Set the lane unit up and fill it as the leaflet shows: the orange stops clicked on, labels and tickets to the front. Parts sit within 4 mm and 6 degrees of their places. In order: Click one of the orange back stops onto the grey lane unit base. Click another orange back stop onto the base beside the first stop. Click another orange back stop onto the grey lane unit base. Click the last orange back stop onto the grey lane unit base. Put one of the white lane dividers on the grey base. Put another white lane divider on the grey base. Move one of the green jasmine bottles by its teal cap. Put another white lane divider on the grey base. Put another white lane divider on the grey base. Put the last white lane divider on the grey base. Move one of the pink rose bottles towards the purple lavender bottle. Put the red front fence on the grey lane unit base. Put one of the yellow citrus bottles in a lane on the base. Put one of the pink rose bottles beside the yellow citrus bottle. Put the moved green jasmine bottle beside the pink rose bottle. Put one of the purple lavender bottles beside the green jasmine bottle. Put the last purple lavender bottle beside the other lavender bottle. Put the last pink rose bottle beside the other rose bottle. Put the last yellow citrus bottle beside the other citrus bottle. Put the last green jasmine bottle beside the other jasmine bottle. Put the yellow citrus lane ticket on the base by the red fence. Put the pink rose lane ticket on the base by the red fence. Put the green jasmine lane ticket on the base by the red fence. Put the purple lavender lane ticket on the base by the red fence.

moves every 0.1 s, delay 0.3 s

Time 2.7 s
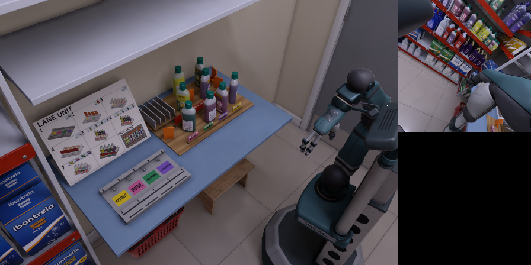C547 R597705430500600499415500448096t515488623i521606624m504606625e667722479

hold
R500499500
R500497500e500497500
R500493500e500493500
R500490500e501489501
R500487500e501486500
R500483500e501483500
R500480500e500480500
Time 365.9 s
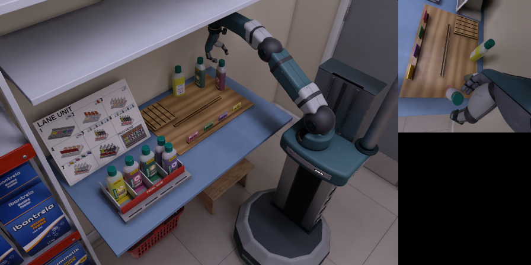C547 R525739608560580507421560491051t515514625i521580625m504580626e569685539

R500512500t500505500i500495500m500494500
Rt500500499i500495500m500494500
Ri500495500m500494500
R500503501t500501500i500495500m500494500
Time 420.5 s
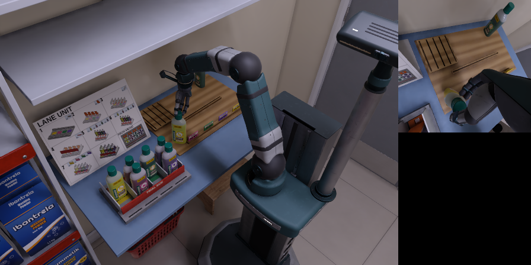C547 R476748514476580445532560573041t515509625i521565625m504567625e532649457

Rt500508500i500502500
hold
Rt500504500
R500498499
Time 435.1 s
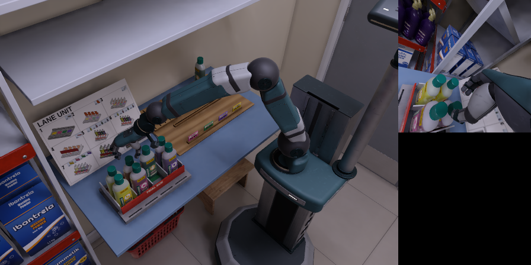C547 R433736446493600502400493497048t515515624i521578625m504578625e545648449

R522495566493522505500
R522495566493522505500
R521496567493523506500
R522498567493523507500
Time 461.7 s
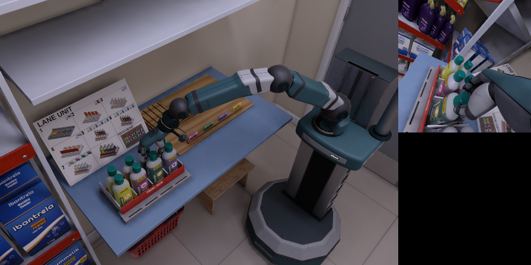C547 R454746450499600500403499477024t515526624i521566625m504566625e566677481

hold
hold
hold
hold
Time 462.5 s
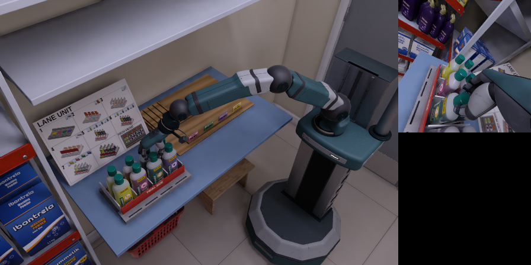C547 R454747450499600500403499477024t515526624i521566625m504566625e566677481

R500500500t501512497i500491497m501495498
Rt500504499i500497499m500498499
R500500500t500499500i500501500m500501500
Rt500497500i500504500m500503500
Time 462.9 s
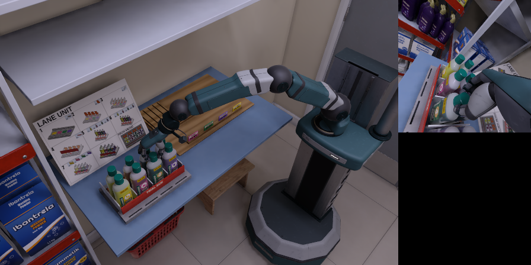C547 R454747450499600500403499477024t515526624i521566625m504566625e566677481

Rt500496500i500505500m500505500
Rt500489500i500512500m500513500
Rt500492500i500509500m500510500
Rt500495500m500506500
hold
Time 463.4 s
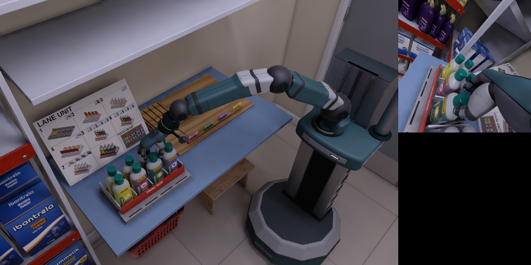C547 R454747450499600500403499477031t515523624i521569625m504569625e566678481

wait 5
R500498500
R500488500
R503476501502498500500
R517471510508490497500
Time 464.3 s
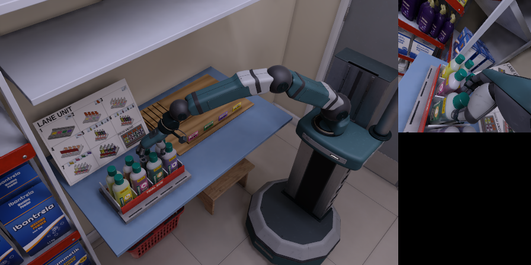C547 R454747450499600500403499477048t515515624i521578625m504578626e566678481

R532475519515482495500
R543483527519476492500
R547493531519474491500
R548503534518475489500
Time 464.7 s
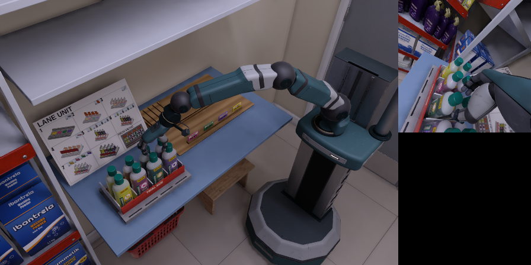C547 R458739453501600507405503469048t515516624i521578625m504578626e568674482

R547511535516476489500
R546517535513478488500
R545522536511480488500
R543526536510481488500
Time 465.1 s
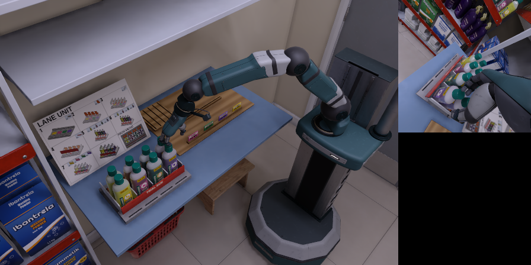C547 R477736467505594533423525441048t515516624i521578625m504578626e578662486

R542529536508481487500
R541531536507482486500
R540531536506481486500
R539531537505480486500
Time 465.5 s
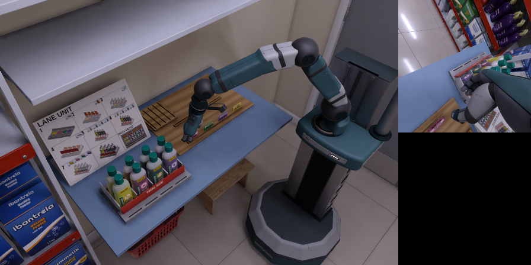C547 R495745481507587549448546428048t515516624i521578625m504578626e585656490

R539531537503479485500
R539531538501477483500
R538530539499475482500
R538528539496475482500
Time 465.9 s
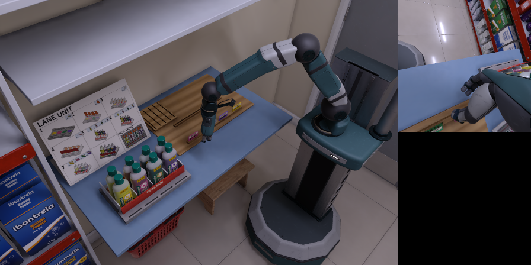C547 R512758497508581558479559422048t515516624i521578625m504578626e587654494

R538526539494478483500
R534521535494485487500
R529516528495492491500
R518509516497497495500
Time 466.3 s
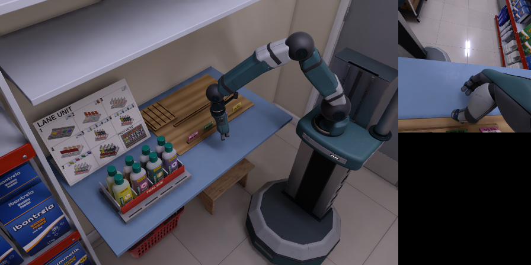C547 R527770513507581559521556420048t515516624i521578625m504578626e584656500

hold
hold
R499500498
hold
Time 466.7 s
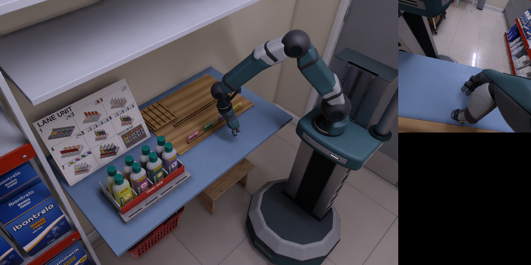C547 R538775523510583554536548420048t515516624i521578625m504578626e582658506

hold
R500499500
R500494500e500494500
R500487500e500487500
R500480500e500481500
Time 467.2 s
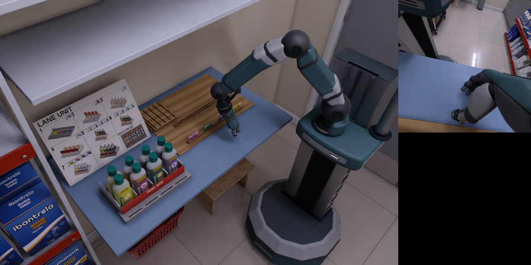C547 R537775522510583554536548420048t515516624i521578625m504578626e582658506

R500476500e502478500
R500474500e503477500
R500476500e501478500
R500478500e500478500
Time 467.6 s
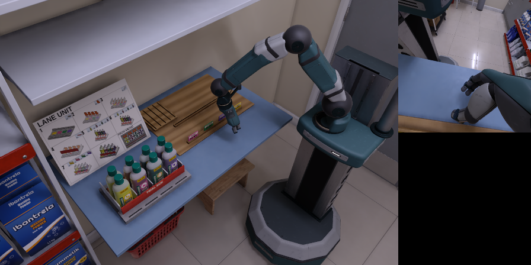C547 R538769522510583554536548420048t515516624i521578625m504578626e582653506

R500479500e499479500
R500479500e499479500
R500479500e499479500
R500479500e499479500
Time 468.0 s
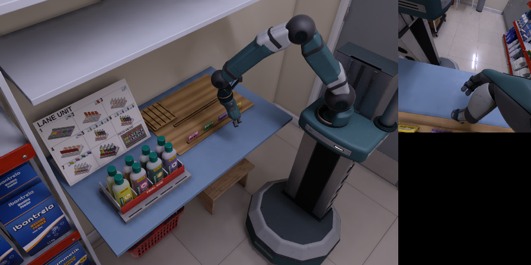C547 R537759523510583554536548420048t515516624i521578625m504578626e583644506

R500480500e499479500
R500478500e500478500
R500478500e500478500
R500478500e500478500
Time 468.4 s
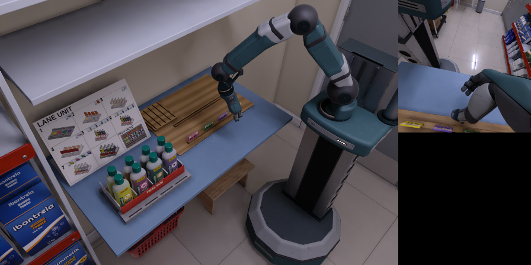C547 R537750523510583554536548420048t515516624i521578625m504578626e583635506

R500481500e499479500
R500485500e497481500
R500491500e497488500
hold
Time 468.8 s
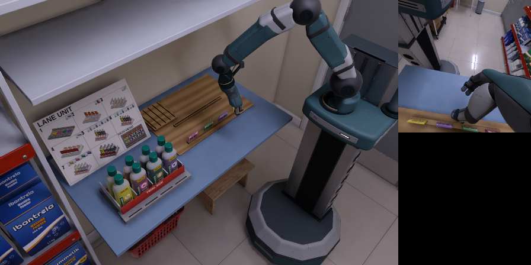C547 R537741523510583554536548420048t515516624i521578625m504578626e583626506

hold
hold
hold
hold
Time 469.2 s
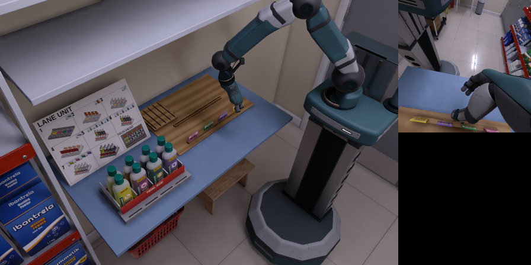C547 R537738523510583554536548420048t515516624i521578625m504578626e582621506

R503497510497496495500t500513500i500489500m500489500
R507497522493493490500t500514500i500488500m500488500
R510508536489490487500t500513500i500488500m500487500
R511522543486490488500t501505499i500497499m500498499
R511534543485491492500t502518494i499488496m500494497
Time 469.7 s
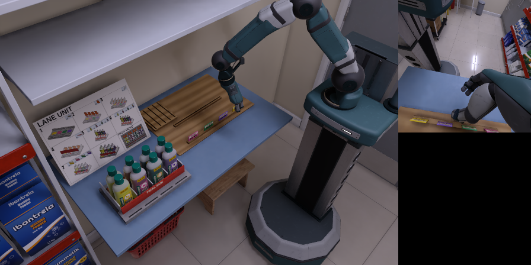C547 R538738524511584553539546420044t515518625i521576625m504576626e582621507

R510540540487492496500t500503499i500497499m500498499
R508543537487493498500t502516494i499488497m500492498
R505544536486492498500t503525488i499483493m501489496
R502544535485492498500t499494503i500502502m500500502
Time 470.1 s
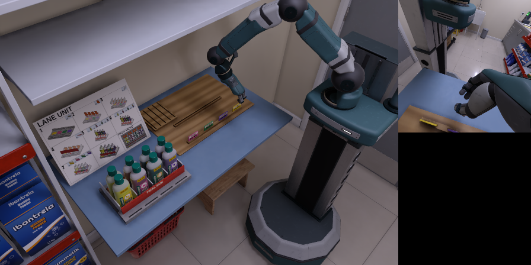C547 R543746540518590539555524420017t516532623i521564624m504566625e575631519

R500540532486492498500t499489504m500504502
R500531522489494499500t499486505i501508503m500506503
R500521512494497500500i501503501m500502501
R499511504498498500500
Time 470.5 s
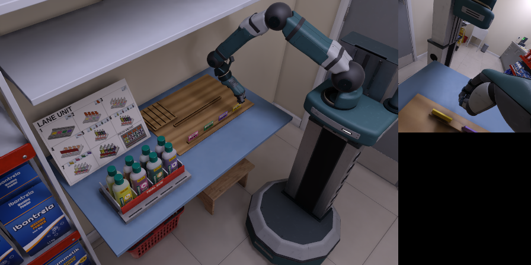C547 R546764555518596521564505423000t516546619i520556623m505556622e568649534

hold
hold
hold
hold
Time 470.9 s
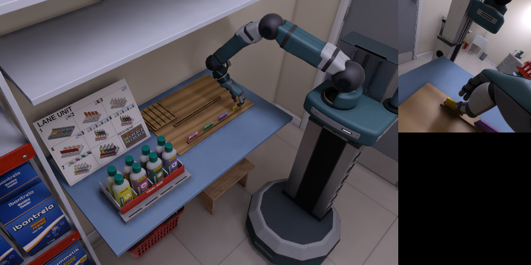C547 R546774562518598511568495427015t515532624i521562625m504562625e567661541

R500499500500500500500
hold
R500500500
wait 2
R501507501t500505500i500495500m500495500
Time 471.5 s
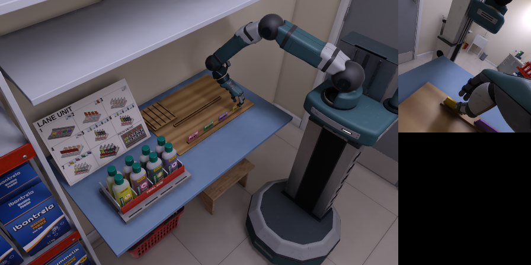C547 R546774562518598511568496427015t515532624i521562625m504562625e567661541

R502514501500501500500
R502517501i500495500m500495500
R501515501t500504500i500494500m500495500
R500509501t500504500i500495500m500495500
Rt500504500i500494500m500495500
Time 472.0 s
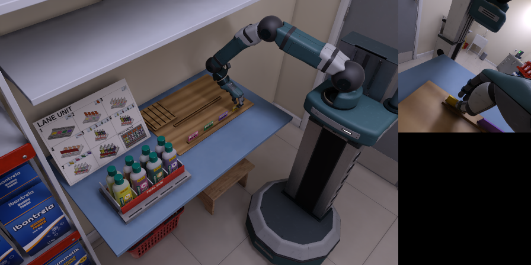C547 R546777562518598511568495427007t515536624i521558626m504558625e566663542

Rt501507498i499494498m500498499
Rt503524489i498484492m500493495
Rt506538478i497475485m501488492
Rt506541474i498473483m501486491
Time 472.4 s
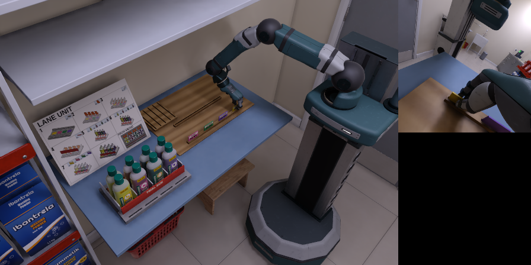C547 R546780562518598511568495427001t515538625i522554626m504554626e566666542

Rt506540475i498471483m501485492
Rt506539476
R500495500
R500489500
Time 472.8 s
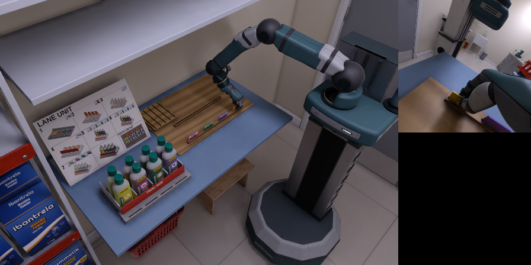C547 R546781562518598511568495427000t515541623i521553625m505554625e566666542

R500482499
R501476499
R501468499
R502465496
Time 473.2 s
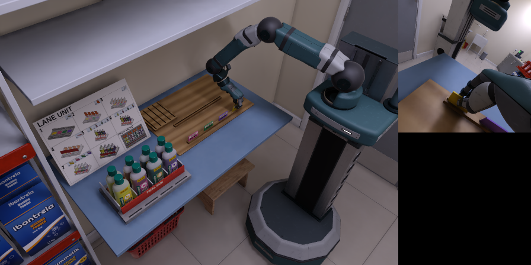C547 R546778562518598511568495427000t515541623i521553625m503553625e566665542

R509477480501499496500
R517494461501498493500
R525506448502497492500
R533510446503496494500
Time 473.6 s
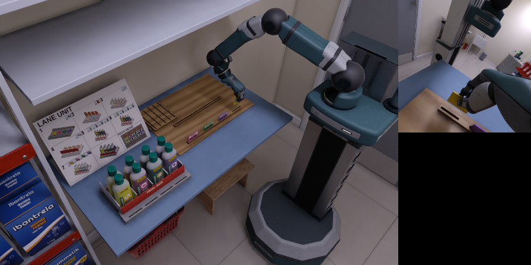C547 R547765561518598511568496427000t515541623i521553625m503553625e569655540

R545510453506497502500
R554507461509499511500
R553504465512502516500
R544502468513504516500
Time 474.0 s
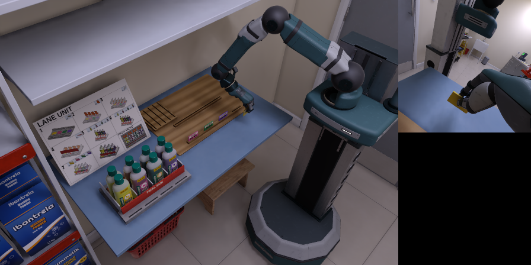C547 R559767540526595517571493430000t515541623i521553625m503553625e567648530

R526501480509504510500
R510500494503502504500
hold
hold
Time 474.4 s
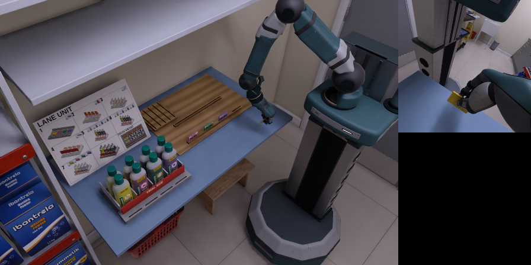C547 R577769526507594533568520429000t515541623i521553625m503553625e574632520

Rt505539476m503485491
hold
hold
hold
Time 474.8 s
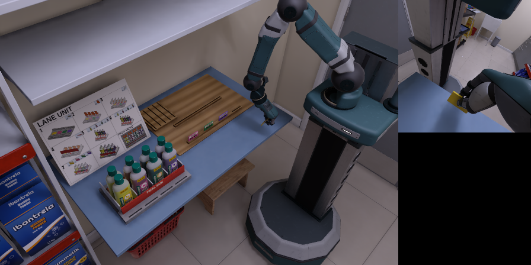C547 R578769526506594534567522429000t515541623i521553625m502553625e576630518

B503500500
B509500500
B517500500
B524500500
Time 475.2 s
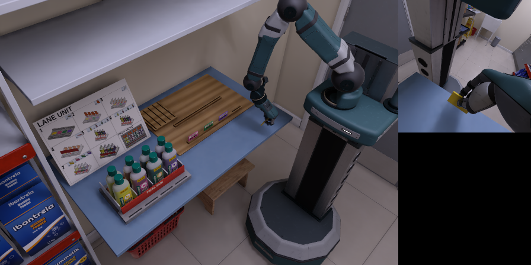C547 R578769526506594534567521429000t514541623i521553625m501553625e576630519

B530500500
B536500500
B542500500
B548500500
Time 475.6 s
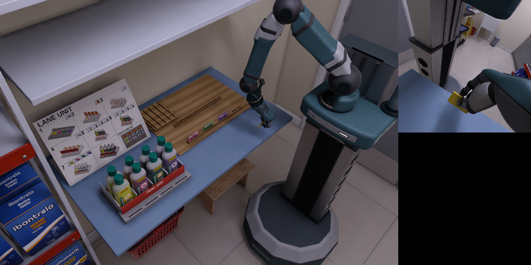C547 R572769521506594534567521429000t514541623i521553625m501553625e571630515

B553500501
B558500501
Rt505538476m504484491 B563500500
B567500500
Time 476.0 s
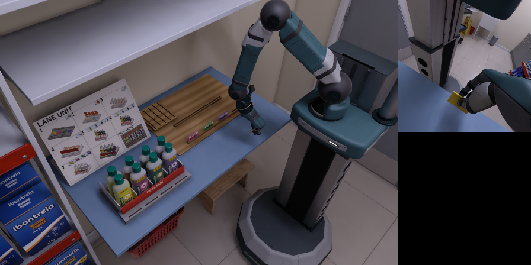C547 R559769509506594534567521429000t514541623i521553625m501553625e559630503

B570500500
B572500500
B574500500
B576500501
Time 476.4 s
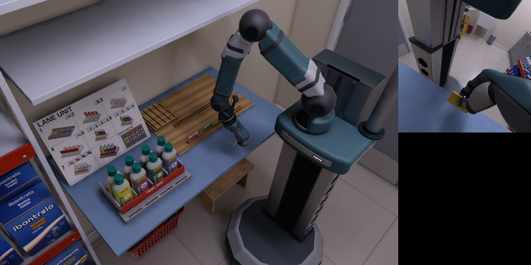C547 R540769491506594534567521429000t514541623i521553625m503553625e540630486

B577500501
B577500500
B576500500
B575500500
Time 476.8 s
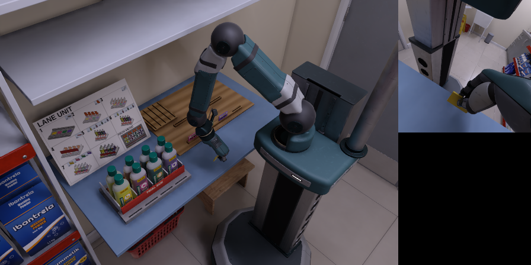C547 R517769470506594534567521429000t514541623i521553625m504553625e518630465

B574500500
B572500500
B569500501
B565500501
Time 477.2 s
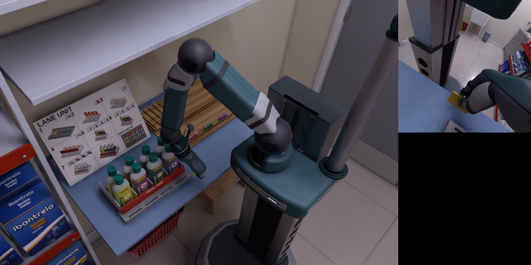C547 R494769448506594534567521429000t514541623i521553625m504553625e494630444

B561500500
B556500500
B551500500
B545500500
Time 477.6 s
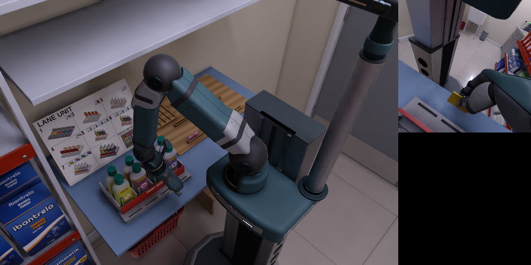C547 R473769429506594534567521429000t514541623i521553625m504553625e473630424

B540500500
B534500500
B527500500
B520500500
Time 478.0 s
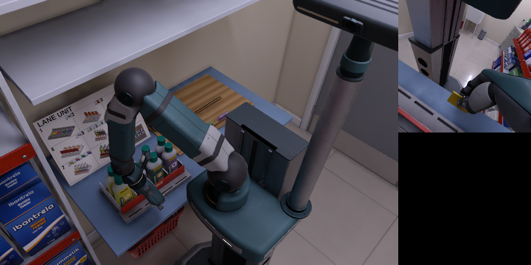C547 R458769415506594534567521429000t514541623i521553625m504553625e457630409

B514500500
hold
hold
hold
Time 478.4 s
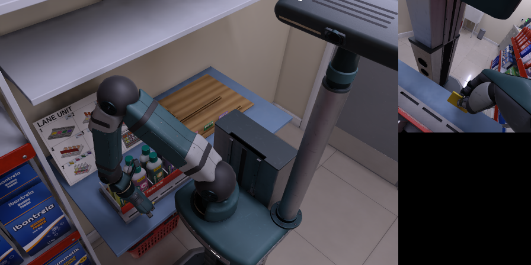C547 R450769408506594534567521429000t514541623i521553625m504553625e449630401

hold
hold
hold
hold
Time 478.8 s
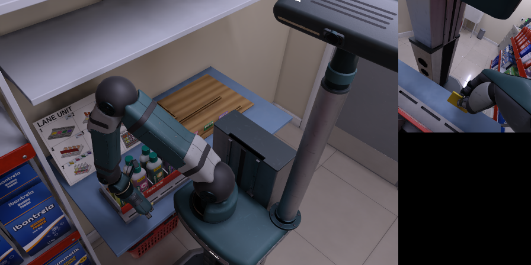C547 R450769408506594534567521429000t514541623i521553625m504553625e447630400

Rt504538477i498470482
hold
hold
R493495500500499499500
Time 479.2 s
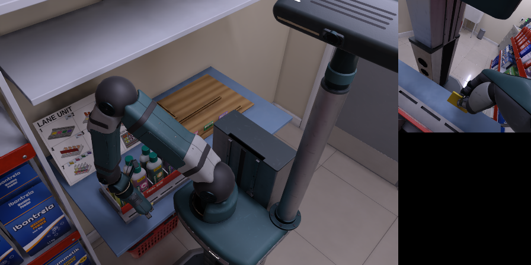C547 R450769408506594534567521429000t514541623i521553625m504553625e447630400

R485493500500499498500
R477503502501501498500
R475516504502503498500
R481520505501502498500
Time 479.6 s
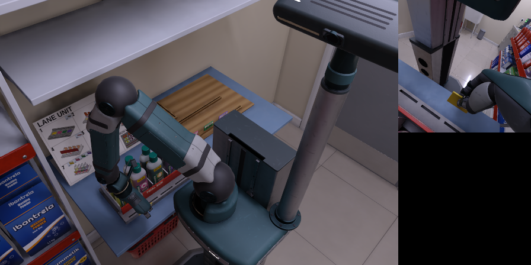C547 R448768408506594534568521430000t514541623i521553625m504553625e448629400

R490516503500501499500
R497509501
hold
R500500500500500500500
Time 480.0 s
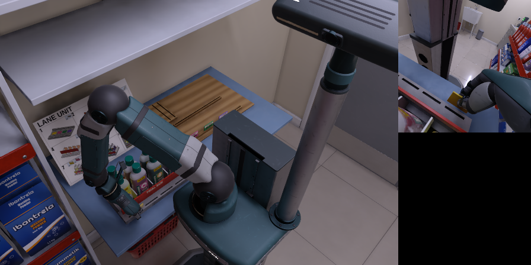C547 R440773409510593535567520428000t514541623i521553625m504553625e442636400

hold
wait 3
R498502503501501501500
R496505505501502502500
R497505504
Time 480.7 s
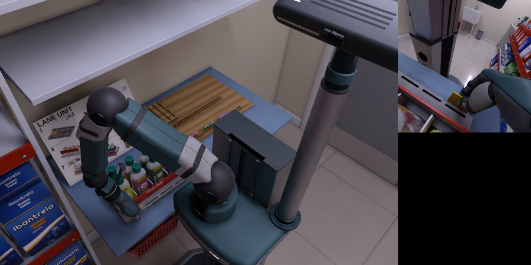C547 R440775409510593535567520428000t514541623i521553625m504553625e440638400

R500504501
R500504499
R500504499
hold
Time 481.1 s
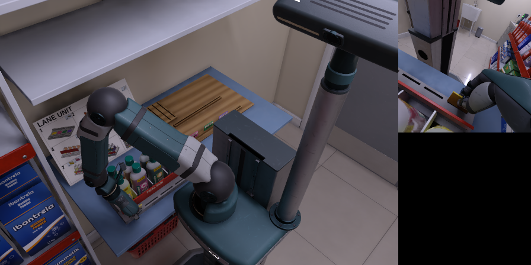C547 R438776411510593536565521427000t514541623i521553625m504553625e440639401

hold
hold
hold
hold
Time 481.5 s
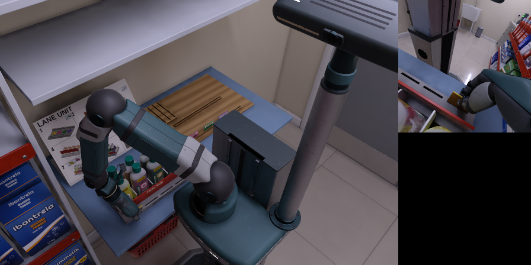C547 R438778410510593536565521427000t514541623i521553625m504553625e439640401

R499500499t503532483i498474486m501487493
R499500499500499500500t502526488i499478489m501489494
R498500500500499501500t500519492i499483492m501491495
R498501502500500501500t500516494i499485493m502492496
R499503503501501502500t500514495i500487495m501493497
R499505503501501502500t500512495i501489495m501494497
R500505503501501502500t500512496i500490496
